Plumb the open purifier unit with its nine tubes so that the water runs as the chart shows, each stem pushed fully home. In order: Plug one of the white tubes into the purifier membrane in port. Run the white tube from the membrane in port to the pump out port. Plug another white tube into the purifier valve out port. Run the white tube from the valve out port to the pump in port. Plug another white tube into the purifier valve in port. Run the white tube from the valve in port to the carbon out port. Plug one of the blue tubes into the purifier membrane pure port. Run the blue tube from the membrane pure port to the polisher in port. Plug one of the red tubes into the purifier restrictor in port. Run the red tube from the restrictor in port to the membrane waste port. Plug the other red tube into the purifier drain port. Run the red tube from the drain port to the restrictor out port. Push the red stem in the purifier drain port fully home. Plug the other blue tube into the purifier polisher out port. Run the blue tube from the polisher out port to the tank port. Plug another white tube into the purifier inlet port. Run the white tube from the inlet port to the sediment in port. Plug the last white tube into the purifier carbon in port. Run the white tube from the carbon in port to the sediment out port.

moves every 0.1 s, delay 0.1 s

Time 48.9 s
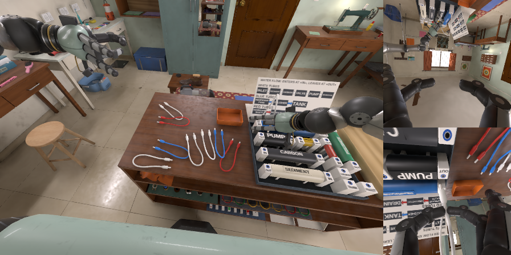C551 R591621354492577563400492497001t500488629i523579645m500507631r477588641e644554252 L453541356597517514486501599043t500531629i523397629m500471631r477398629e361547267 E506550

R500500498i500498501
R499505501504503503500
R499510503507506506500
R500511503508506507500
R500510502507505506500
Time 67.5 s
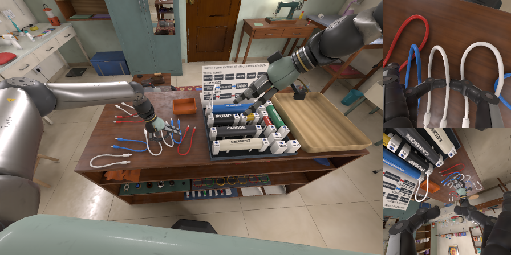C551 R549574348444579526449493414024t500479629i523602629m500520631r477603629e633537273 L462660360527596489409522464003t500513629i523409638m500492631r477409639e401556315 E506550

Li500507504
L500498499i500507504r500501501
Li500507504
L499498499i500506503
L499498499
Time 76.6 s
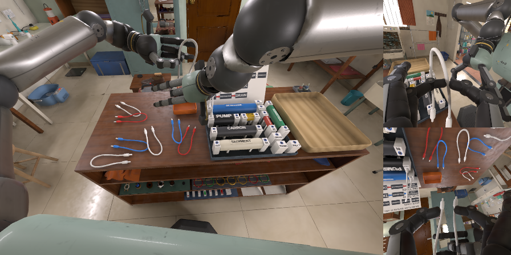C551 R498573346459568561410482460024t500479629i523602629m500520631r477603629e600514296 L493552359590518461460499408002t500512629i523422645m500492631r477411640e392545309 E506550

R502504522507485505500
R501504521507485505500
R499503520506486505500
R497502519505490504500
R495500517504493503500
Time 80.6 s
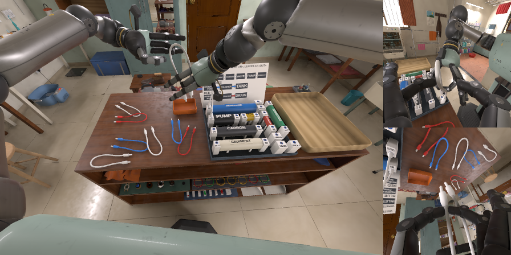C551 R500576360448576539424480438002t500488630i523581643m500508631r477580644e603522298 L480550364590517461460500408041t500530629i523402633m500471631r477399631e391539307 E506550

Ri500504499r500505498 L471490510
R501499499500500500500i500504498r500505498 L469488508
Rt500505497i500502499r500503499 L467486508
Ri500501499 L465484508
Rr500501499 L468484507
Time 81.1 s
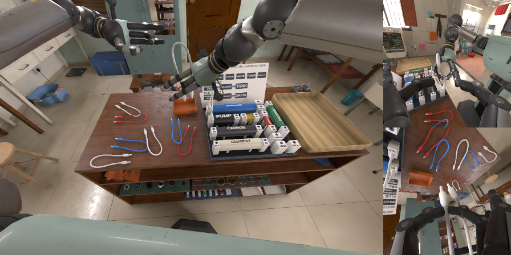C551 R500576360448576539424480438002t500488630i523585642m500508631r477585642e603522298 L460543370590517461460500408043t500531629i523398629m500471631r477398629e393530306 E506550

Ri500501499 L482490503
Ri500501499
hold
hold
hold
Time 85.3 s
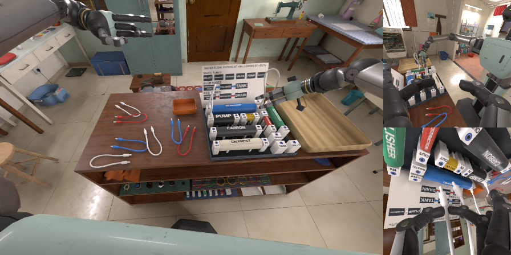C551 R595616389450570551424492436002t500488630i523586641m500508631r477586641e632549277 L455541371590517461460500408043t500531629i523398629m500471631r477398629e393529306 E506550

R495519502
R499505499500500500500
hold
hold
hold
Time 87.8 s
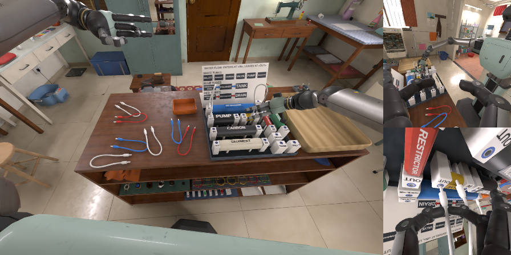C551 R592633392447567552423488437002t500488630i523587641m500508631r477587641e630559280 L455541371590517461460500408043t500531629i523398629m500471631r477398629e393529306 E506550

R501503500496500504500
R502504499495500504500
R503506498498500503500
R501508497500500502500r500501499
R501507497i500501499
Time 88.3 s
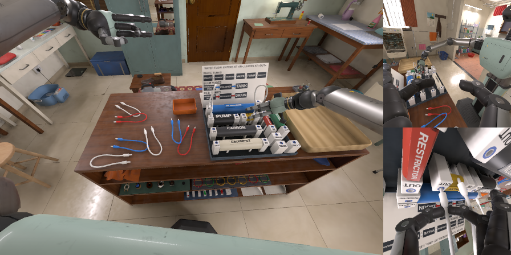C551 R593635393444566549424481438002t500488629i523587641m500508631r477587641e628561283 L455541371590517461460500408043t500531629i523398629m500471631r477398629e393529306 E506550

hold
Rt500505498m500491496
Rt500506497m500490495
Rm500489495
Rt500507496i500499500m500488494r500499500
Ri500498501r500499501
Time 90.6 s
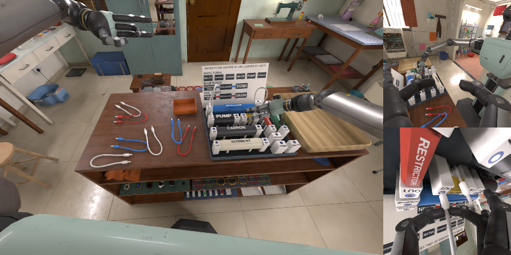C551 R593637393443566550424482438000t500490627i523578645m500508629r477578645e628562283 L455541372590517461460500408043t500531629i523398629m500471631r477398629e394529307 E506550

hold
hold
R501501495
R501495495
R501496496
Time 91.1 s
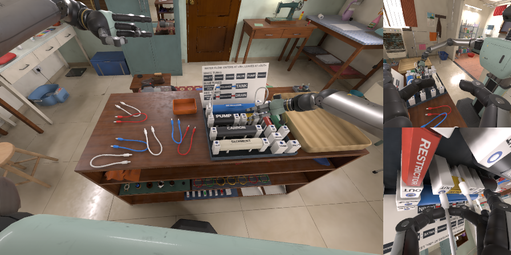C551 R593636393443566550424481438000t500489628i523578645m500507630r477578645e628561282 L455541371590517461460500408043t500531629i523398629m500471631r477398629e393529306 E506550

Rt500508496m500486493
Rt500506497i500503499m500490495r500503499
R500498498t500504498i500507497m500493497r500507497
Ri500510495r500510495
Ri500510495r500509494
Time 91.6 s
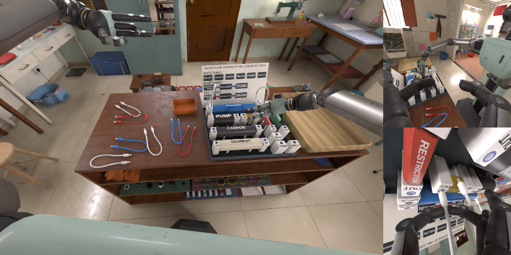C551 R593635392443566549424481438001t500488629i523583642m500507631r477584643e628561282 L455540371590517461460500408043t500531629i523398629m500471631r477398629e393529306 E506550

Ri500508495r500508495
R500500498i500506496
R500504498r500504497
R500507498
hold
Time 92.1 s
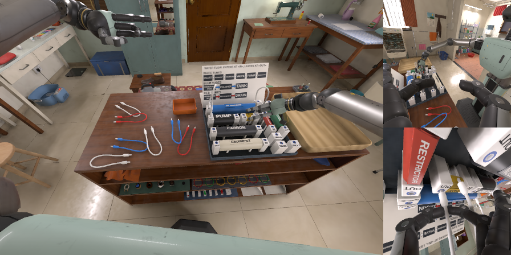C551 R593636392443565550424481438001t500488629i523592637m500507631r477592637e628561282 L455541371590517461460500408043t500531629i523398629m500471631r477398629e393529306 E506550

R500506497i500501499
Rt500505498m500492497
Ri500499501m500491496r500499501
R500507496t500506497i500498502r500498502
R501511495i500496503m500490495r500497502
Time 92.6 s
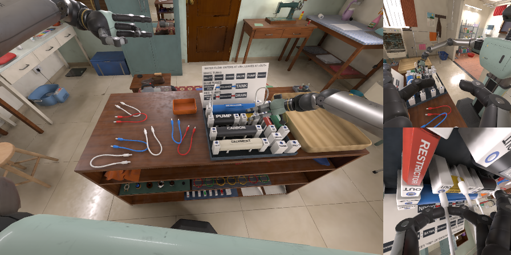C551 R593636393443565550424482438001t500489629i523592637m500507630r477592637e628562282 L455541371590517461460500408043t500531629i523398629m500471631r477398629e393529307 E506550

R501515494t500507497i500496503m500489495r500496503
R501520494i500496502m500488494r500496503
R502522493t500507497i500497502r500496503
R503521491t500508497i500497502m500487494r500496502
R504521491t500508497i500496502r500498501
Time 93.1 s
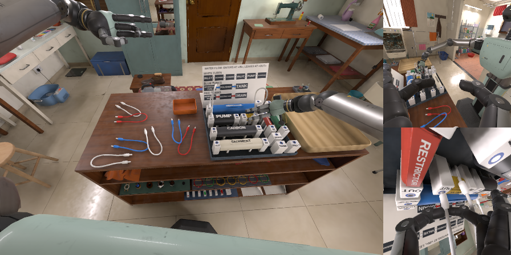C551 R594637394443564551424483437000t500489627i523588640m500507629r477587641e628563283 L455541372590517461460500408043t500531629i523398629m500471631r477398629e394529307 E506550

R505521492m500486494r500498501
R505521493t500509496i500497502m500485493r500496502
Ri500496502m500484493
R505520494i500495502r500496502
R504520495i500497501r500496502
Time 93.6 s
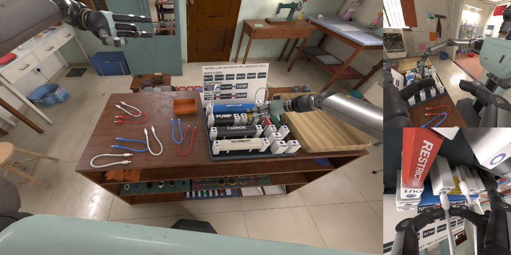C551 R594637394443565551424483437000t500490627i523582643m500507628r477582643e628563284 L456541372590517461460500408043t500531629i523398629m500471631r477398629e394529308 E506550

Ri500497501r500496502
R503519494
R502519494
R501519493
R500519493
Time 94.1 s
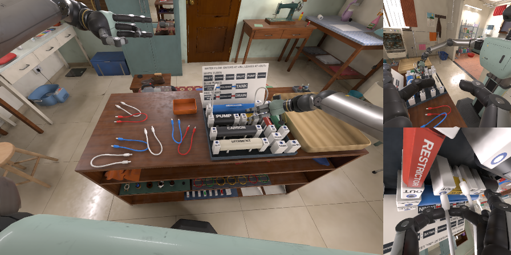C551 R594637394443565551424483438000t500490627i523578645m500507627r477578645e627563284 L456541372590517461460500408043t500531629i523398629m500471631r477398629e394529308 E506550

R500519492
R500519491
R500519490
R500519490r500499500
R500519489
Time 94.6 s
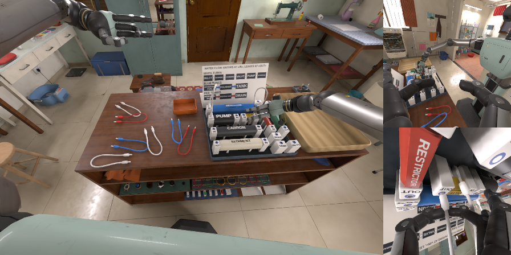C551 R593637394443565551424483437000t500489627i523578645m500507627r477578645e628563283 L455541372590517461460500408043t500531629i523398629m500471631r477398629e394529307 E506550

R501519489
R502519489
R503519489
R504520489
R505520490
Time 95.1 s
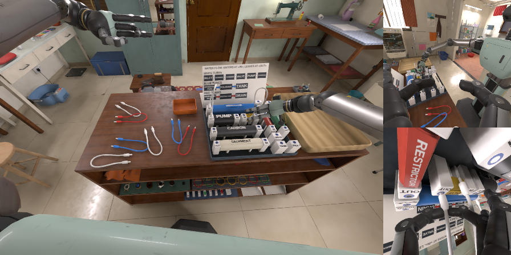C551 R593637393443565551424483437000t500489628i523578645m500506627r477577645e629563283 L455541371590517461460500408043t500531629i523398629m500471631r477398629e394529307 E506550

R505520491
R505520491
R504520492
R502518493
R502512494
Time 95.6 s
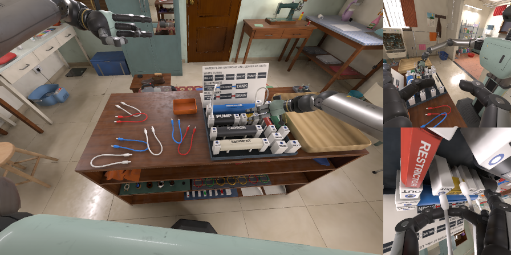C551 R594637394443565551424483437000t500489627i523578645m500506627r477577645e628563283 L456541372590517461460500408043t500531629i523398629m500471631r477398629e394529307 E506550

R502508495
R502507495
hold
Rt500510495
hold
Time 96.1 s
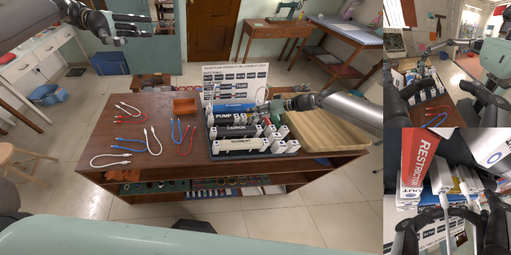C551 R593637393443565550424482438000t500488628i523578645m500506628r477577645e628562283 L455541371590517461460500408043t500531629i523398629m500471631r477398629e393529307 E506550

R502506495e498499501
R502500495
R502495496
R501496496
Rt500509495m500488494r500501500
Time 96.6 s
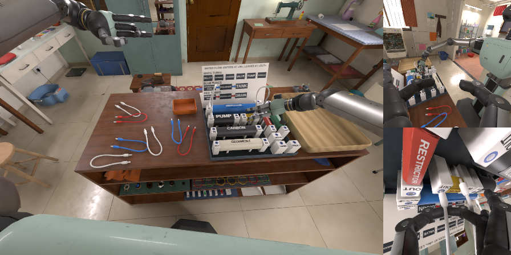C551 R593635392443566549424481438000t500488629i523578645m500505629r477577645e628560282 L455541371590517461460500408043t500531629i523398629m500471631r477398629e393529306 E506550

Rt500508496i500502499m500491496r500504499
Rt500507496i500505498r500506497
Ri500506497r500506497
Rt500508495m500490495
hold
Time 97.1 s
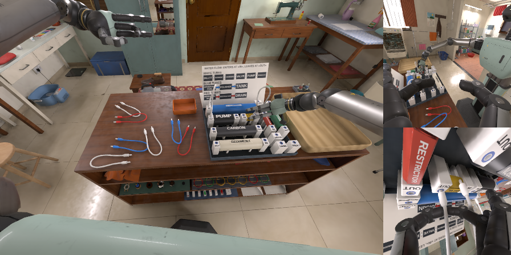C551 R593635392443566550424481438000t500488630i523583642m500505630r477584642e629560281 L455541371590517461460500408043t500531629i523398629m500471631r477398629e393529306 E506550

Rt500505497i500503499m500494498r500503498
Ri500505497m500495498r500505497
Ri500506496r500506496
R500499499i500506496r500506496
hold
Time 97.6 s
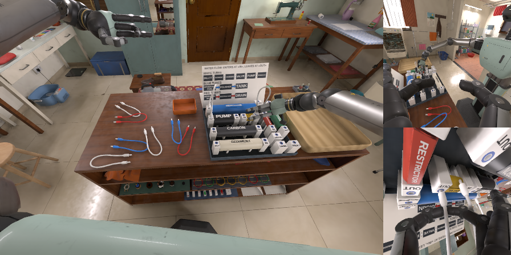C551 R593635392443566550424481438000t500488630i523589639m500506630r477589639e628560282 L455541371590517461460500408043t500531629i523398629m500471631r477398629e393529306 E506550

Ri500503498r500503498
R500499498
hold
R500501498
R499505498i500501500
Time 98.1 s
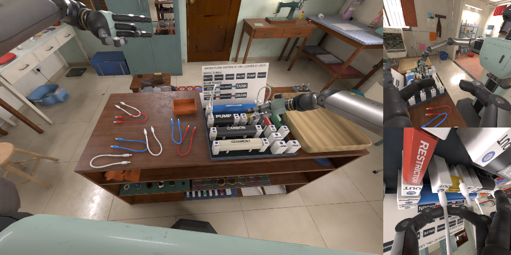C551 R593635392443566550424481438000t500488630i523593637m500506630r477593637e628560282 L455541371590517461460500408043t500531629i523398629m500471631r477398629e393529306 E506550

R499507498
hold
R500505497m500494498
Rt500506497i500499501m500493497r500499501
Rm500492497r500498501
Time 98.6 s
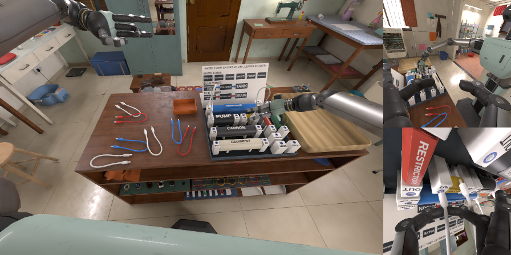C551 R593636392443565550424481438000t500488629i523594636m500506629r477593637e628561282 L455541371590517461460500408043t500531629i523398629m500471631r477398629e393529307 E506550

Rt500507497r500497502
R500505497m500491496r500496502
R500509497i500501499m500490496r500497502
R501513496t500508496i500500499m500489495r500496503
R501517495i500499500r500496503
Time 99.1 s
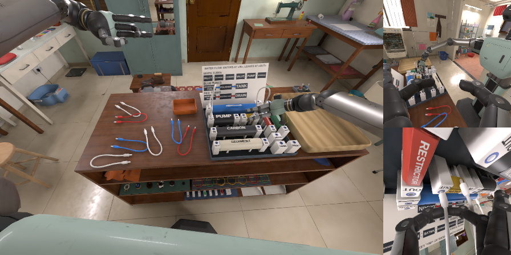C551 R593636393443565551424482438000t500489628i523593637m500506628r477588640e628561283 L455541371590517461460500408043t500531629i523398629m500471631r477398629e393529307 E506550

R501521495t500508496i500495503m500488495r500496503
R503522493t500509496i500493504m500488495r500496502
R505521491i500493504m500487495
R506521492t500509496i500493504m500486495r500498501
R506521494i500494503r500496502
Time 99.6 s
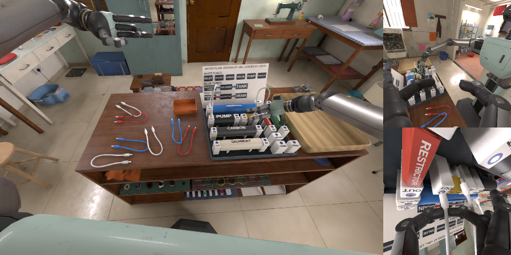C551 R594637394443565551424483437000t500490627i523585641m500506627r477583643e628562284 L456541372590517461460500408043t500531629i523398629m500471631r477398629e394529308 E506550

R506521495i500494503r500496502
R506521496i500495503
R506521497
R504520496
R503520496i500498501r500498501
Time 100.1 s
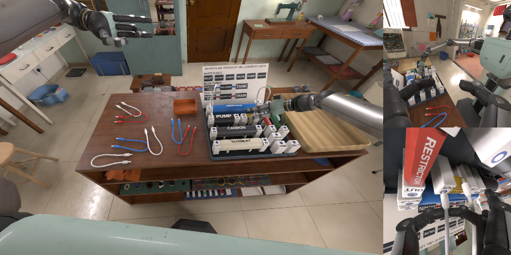C551 R594637395443565550424482437000t500490627i523579645m500506626r477579645e627562285 L456541372590517461460500408043t500531629i523398629m500471631r477398629e394529308 E506550

R502520495i500499500
R500520494
R499520494
R498520493
R498519491498500501500
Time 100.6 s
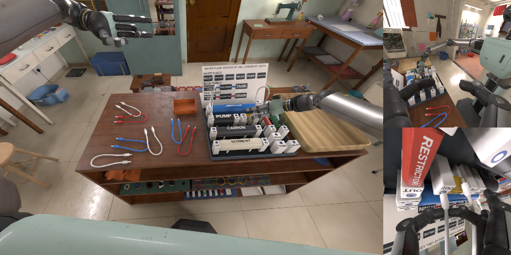C551 R593638395444565550424482438000t500490627i523578645m500506626r477578645e627562285 L456541372590517461460500408043t500531629i523398629m500471631r477398629e394529308 E506550

R499518490
R499518489
R499518488
R500518488
R501518488
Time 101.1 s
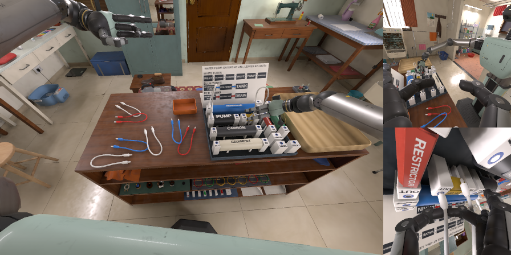C551 R593637393443565551424482437000t500489627i523578645m500504626r477578645e628562283 L455541372590517461460500408043t500531629i523398629m500471631r477398629e394529307 E506550

R503519488
R504519488
R505519489
R506519490
R506519491
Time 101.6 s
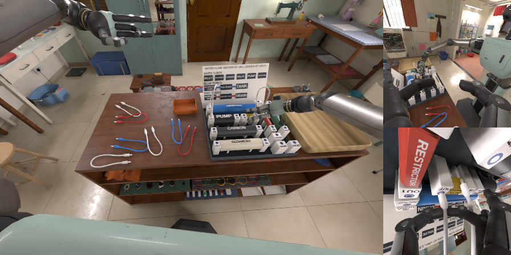C551 R593637393443565551424482437000t500489628i523578645m500504627r477578645e628562283 L455541371590517461460500408043t500531629i523398629m500471631r477398629e394529307 E506550

R505519492
R503519493
R503514494
R503508495
R503507495
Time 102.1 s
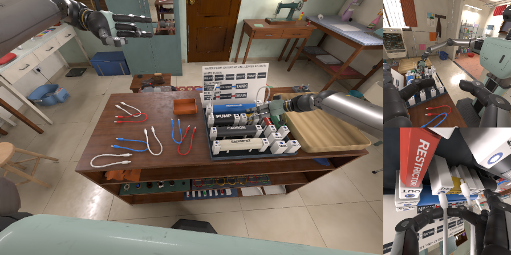C551 R593637393443566550424481438000t500489628i523578645m500504627r477578645e627562283 L455541372590517461460500408043t500531629i523398629m500471631r477398629e394529307 E506550

Rt500510495
hold
hold
R502500495
R502495495
